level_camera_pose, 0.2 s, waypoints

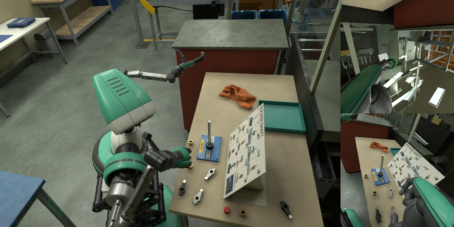R -66 772 579, -18 94 29, 86 1 51, 29, tips 16 17 107, 16 78 108, 6 43 74, -10 40 66, -22 39 60. L 45 718 1404, 19 -72 66, -95 -30 -5, 96, tips 15 36 106, 22 -130 107, 4 -130 108, -13 -131 105, -30 -124 84. Base. Camera 1922, -8 66 75, 99 12 0
R484693395482594529586501551029t500500500i500500500m500500500r500500500l500500500 L511679601519428566405470495096t500500500i500500500m500500500r500500500l500500500 B500500500

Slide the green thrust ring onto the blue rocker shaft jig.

Rm500501501l501500499 L519686596518437576405470497096i478506499m522501497l500499499
